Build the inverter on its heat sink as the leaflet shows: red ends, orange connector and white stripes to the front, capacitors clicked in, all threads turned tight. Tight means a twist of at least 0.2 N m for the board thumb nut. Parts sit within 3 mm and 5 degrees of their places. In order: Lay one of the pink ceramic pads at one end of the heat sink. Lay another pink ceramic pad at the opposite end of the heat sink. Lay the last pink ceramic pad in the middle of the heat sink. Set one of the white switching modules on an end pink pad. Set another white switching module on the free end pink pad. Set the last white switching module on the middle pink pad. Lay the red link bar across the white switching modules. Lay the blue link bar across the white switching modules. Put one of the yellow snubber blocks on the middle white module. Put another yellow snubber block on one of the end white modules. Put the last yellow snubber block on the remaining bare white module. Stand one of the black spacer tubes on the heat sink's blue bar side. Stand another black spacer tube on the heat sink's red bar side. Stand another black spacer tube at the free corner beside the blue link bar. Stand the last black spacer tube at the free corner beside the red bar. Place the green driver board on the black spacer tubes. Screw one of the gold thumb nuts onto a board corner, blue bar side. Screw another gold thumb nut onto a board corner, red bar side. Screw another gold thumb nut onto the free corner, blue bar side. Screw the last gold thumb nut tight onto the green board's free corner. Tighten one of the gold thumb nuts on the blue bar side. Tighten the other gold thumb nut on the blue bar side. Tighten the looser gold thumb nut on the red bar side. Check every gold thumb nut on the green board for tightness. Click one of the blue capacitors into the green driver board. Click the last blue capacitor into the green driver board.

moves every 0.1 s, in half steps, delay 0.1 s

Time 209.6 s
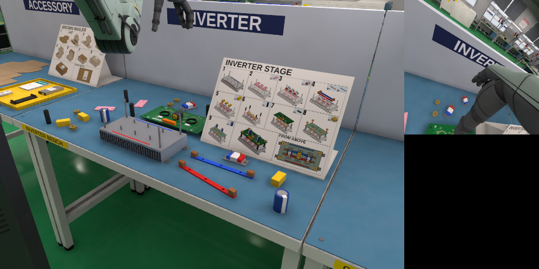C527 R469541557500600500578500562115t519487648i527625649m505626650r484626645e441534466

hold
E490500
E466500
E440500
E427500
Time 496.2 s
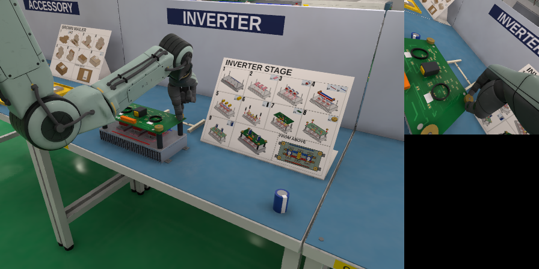C527 R482596475501600504518496598006t516539648i522574650m508554576r487552568e425558378

hold
hold
R502502499500516500500t512542481
R502502499500532500500
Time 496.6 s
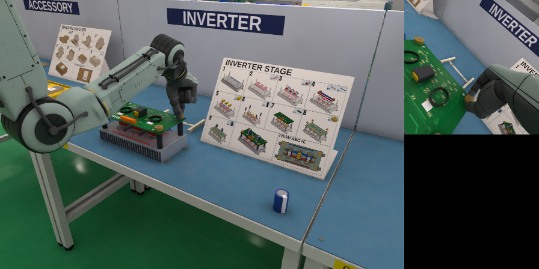C527 R482596475501600504528496596006t515538648i522573650m508554576r487552567e424559377

R502500499500538500500
R502500499499536498500
R502502499499522498500
Rt512542480
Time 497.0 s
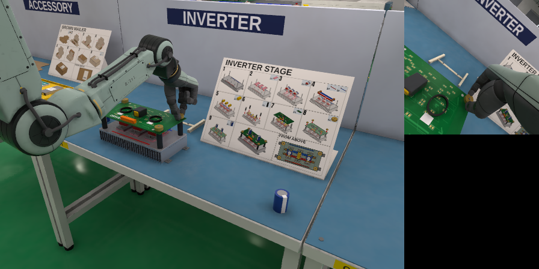C527 R482596475502600504552496585006t516538648i522573650m508554576r487552567e421559376

hold
R502500499500500500500
hold
R500502500500502500500
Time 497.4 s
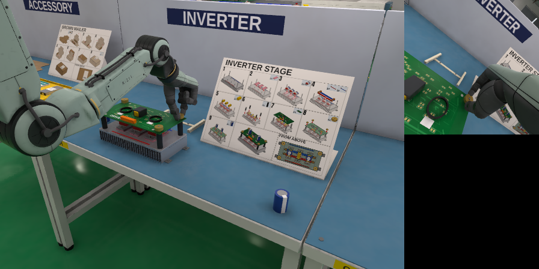C527 R482596475502600504553495585007t518538648i522574650m508554576r487552567e421559376

R500502500500516500500
R500500500500530500500
R500500500500536500500
R500500500500536500500
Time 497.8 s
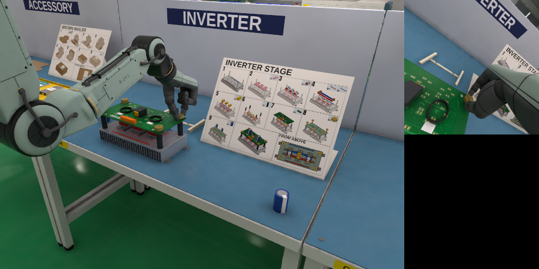C527 R482596475503600504566495575006t518538648i522574650m508554576r487552567e420559376

R500500500500522500500t512542480i507460480
R500500500500508500500
hold
hold
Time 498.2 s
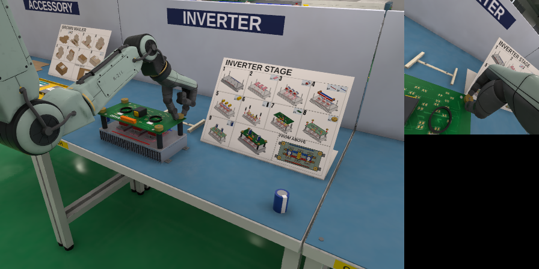C527 R482596475503600503575495565006t518538648i522574650m508554576r487552567e420559376

hold
hold
R503502501
hold
Rt513542480
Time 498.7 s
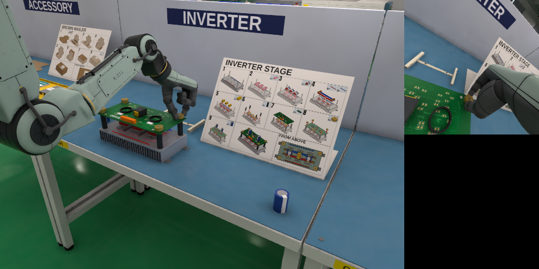C527 R482596475503600503575495566007t518538648i522574650m508554576r487552567e420559376

hold
hold
R501502502500516500500
R501502502500534500500
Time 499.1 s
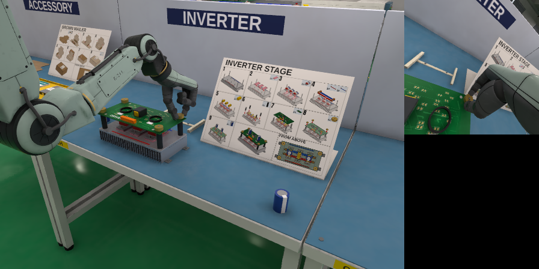C527 R482596475503600503578496562007t520538649i522573650m508554575r487552567e420559377

R501502502500540500500
R501502502499536498500
R501502502499522498500
hold
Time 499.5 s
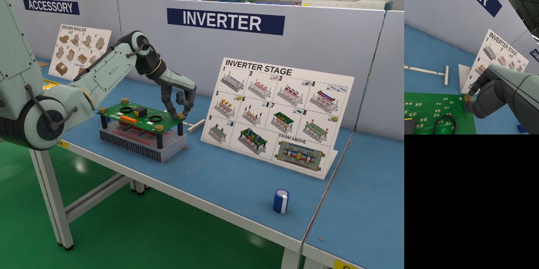C527 R482596475504600502591495542007t520538649i522573650m508554575r487552567e420559380

hold
R501502502500518500500
R501502502500534500500
R502502504500540500500
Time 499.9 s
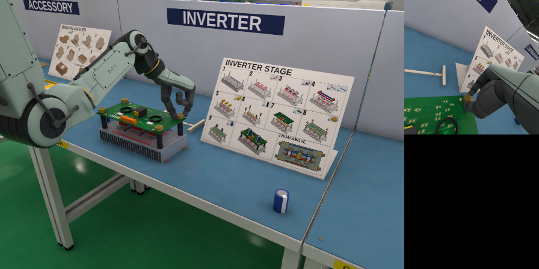C527 R482596475504600502595495530007t519538648i522573650m508554575r487552567e421558382

R502502504500538500500
R501502502500524500500
Rt515543480i508461481
hold
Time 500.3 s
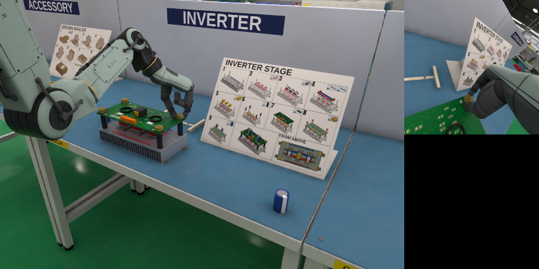C527 R482596475504600501599496513007t517538648i522573650m508554575r487552567e422557387

hold
R502502499500518500500
R502502499500536500500
R502502499500540500500
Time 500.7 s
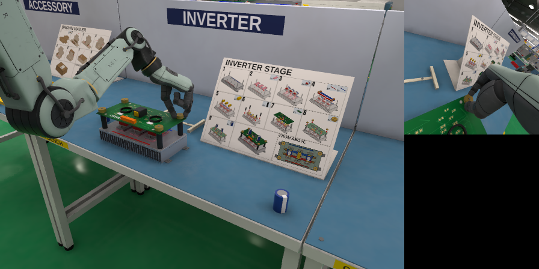C527 R482596475504600501600496501007t518537649i521573650m508554575r487552567e422557390

R503502501498538501500
R503502501497524499500
R502502499499510498500
hold
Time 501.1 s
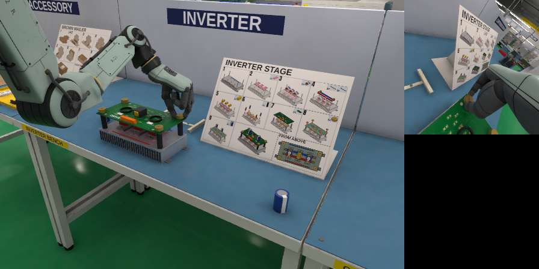C527 R482596475505600499599495484007t517537648i521573650m508554575r487552567e423555395

hold
Rt509523493i504480493
Rt499500500i500499500
Rt500499500i499500500
Ri499501500
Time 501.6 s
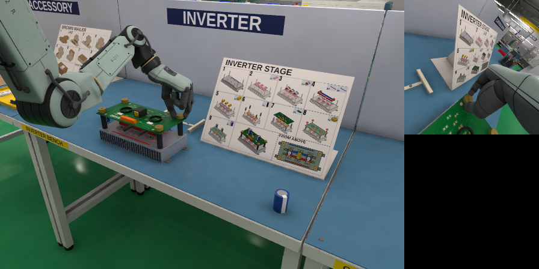C527 R482596475505600500599495484010t516535649i522574650m508554575r487552567e423555395

Rt501501500
R498498501t501500500i500501500
R497476504500496500500t502497499i499505499m500500501r500500501
R491452509500488500500t503493499i499509499m500500502r500498506
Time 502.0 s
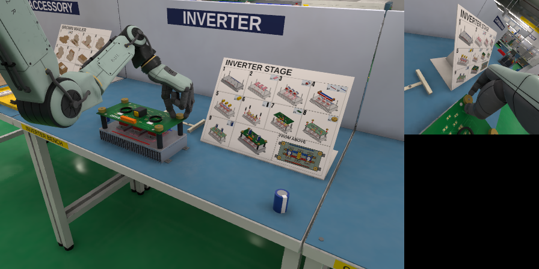C527 R482594475505600499599495485013t517533649i521576650m508554576r487552567e423555395

R475444516500468500500t502492500i498510500m500499508r500497508
R458452524500450500500t501495500i499506500r500497508
R450466530500438500500m500500507r500499506
R447482534500432500500t501500500m500502504r500500504
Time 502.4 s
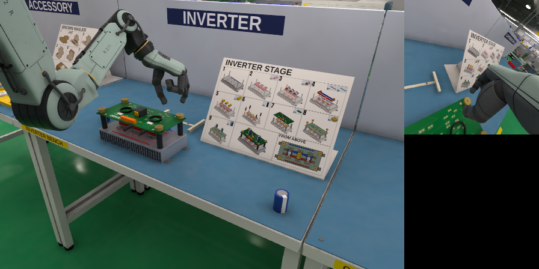C527 R474584480505600501598495519024t519526648i520586650m508553584r487548577e421556391

R448492535501432502500m500500503
R447496534501434502500m500500503
R449498533501436502500r500500501
R453502531501438502500m500500502
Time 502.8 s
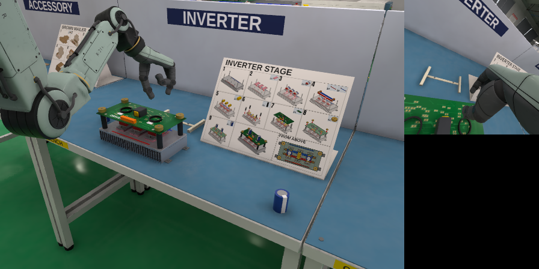C527 R462582488504600502576496564024t520526648i520586650m508553588r487549579e419558386

R455502530501442502500
R455500530503444501500m500499502
R457500531503444501500
R458500529501444502500
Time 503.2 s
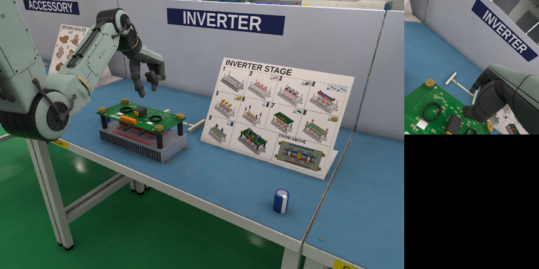C527 R452582495503600504541495591023t520526648i520586650m508552590r487549580e420558386

R458500529501444502500
R456504529501444502500
R456506529499444503500
R456506529499444503500
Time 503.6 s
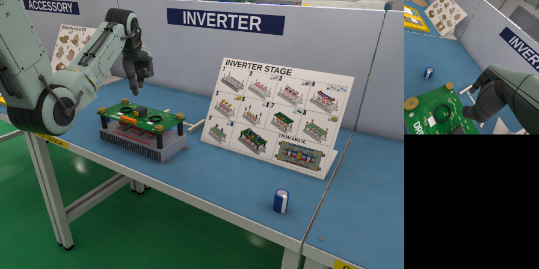C527 R442583501501600504499496600023t520526648i520586650m508552590r487549580e422556391

R456512529499442503500
R456520529501444502500
R460530528501450502500
R466540522499458503500
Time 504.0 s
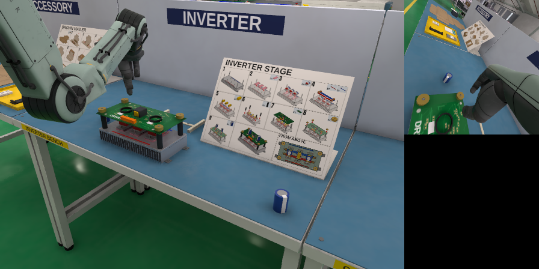C527 R433587507499600504459496591023t520527648i520586650m508552590r487549580e425553400

R480548514499472503500
R492548506501488502500
R498530501501496502500
R499510498
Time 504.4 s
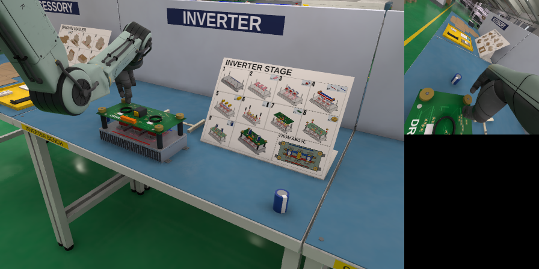C527 R430596509498600504447496584023t520527648i520586650m508552590r487549580e426552403

hold
hold
Rt500501500
Rt500504500i501496500
R503500501
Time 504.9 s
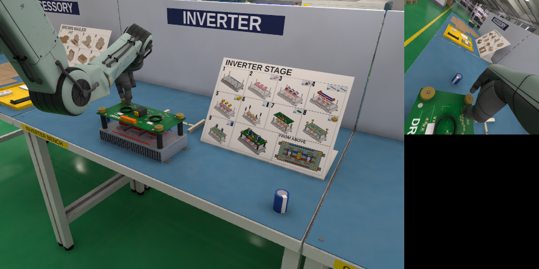C527 R430596509498600504447495585021t520528648i520585650m508552590r487549580e426552403

Rt500504500i500496500
Rt500503500i500497500
Rt500503500i500497500
Rt499503500i500496500
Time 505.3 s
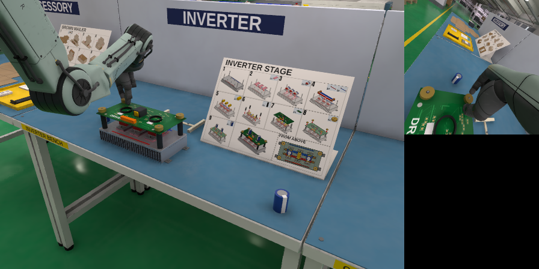C527 R430596509498600504447495585015t520532648i520580650m508552590r487549580e426552403

Rt499503500
Rt500503500i500496500
Rt500503500i500501500
Rt500503500i500501500
Rt500501500i500497500
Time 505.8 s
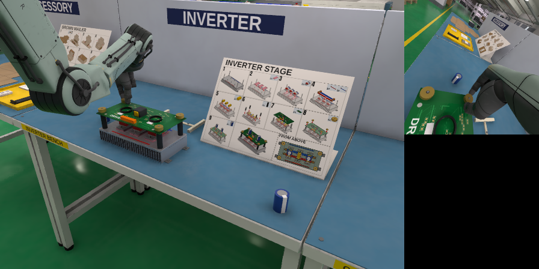C527 R430596509498600504447495585010t519536649i520579650m508552590r487549580e426552403

Rt501506498i501492498m500500497r500500498
Rt501507498i502490498m500499496r500500496
Rt501507498m500500496
Rt501508498i501491498m500500496r500500496
Rm500500496r500500497
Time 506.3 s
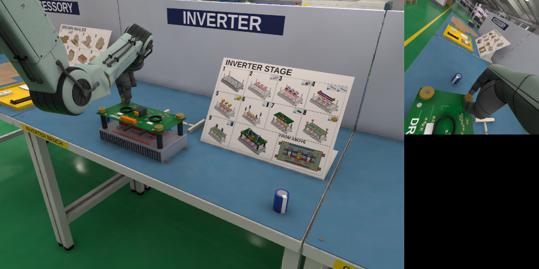C527 R430596510498600504447495585008t520537648i521577650m508552585r487549575e426552403

Rt501509498i501490497m500500496r500500497
Rm500500496r500501497
R499500498500504500500t501512497i502487497m500500496r500501497
R496500497500516500500t502520494i503480494r500501497
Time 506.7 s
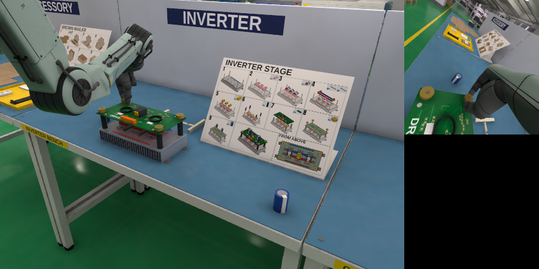C527 R430596510498600504448495585008t519537648i521576650m508552580r487550571e426552403

R495502498500530500500t503525491i504474490m500501497r500501497
R495502498500538500500t505530489i506470488
R495500498500536500500t507534486i506468485m500501498r500501498
R492502497500522500500t510537484i501464482m500501499
